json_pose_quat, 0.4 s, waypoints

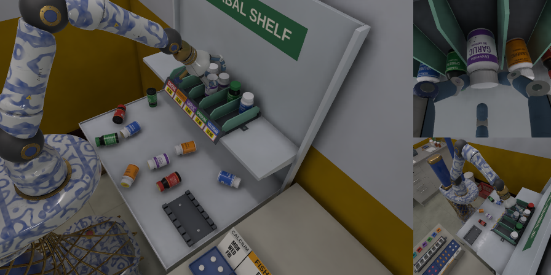R 696 -3 1081, 68 -6 -73, 50 77 40, 48, tips 0 -27 146, 29 16 148, -32 19 146. Base. Camera 142 -658 1728, 42 50 -76, 81 -59 5
{"arm": {"position": [0.696, -0.003, 1.081], "rotation": [0.356, 0.328, 0.870, 0.098], "gripper": 0.048, "thumb": [0.000, -0.027, 0.146], "index": [0.029, 0.016, 0.148], "middle": [-0.032, 0.019, 0.146]}, "base": [0.000, 0.000, 0.000]}

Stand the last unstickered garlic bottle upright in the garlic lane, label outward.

{"arm": {"position": [0.702, -0.003, 1.061], "rotation": [0.358, 0.328, 0.869, 0.097], "gripper": 0.033, "thumb": [0.000, -0.023, 0.146], "index": [0.025, 0.012, 0.147], "middle": [-0.033, 0.019, 0.146]}}
